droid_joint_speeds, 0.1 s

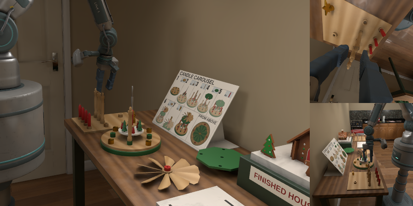R joints -6 36 119 41 27 -115, 505 129 175, 3 31 -95, -99 10 0, 33. Torso joints 375. Base. Camera -234 -1080 481, 64 72 -25, 75 -66 5

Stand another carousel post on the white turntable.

[0.04, 0.01, 0.00, -0.01, 0.01, -0.03, 0.63, 0.000, 0.000, 0.000, 0.00]
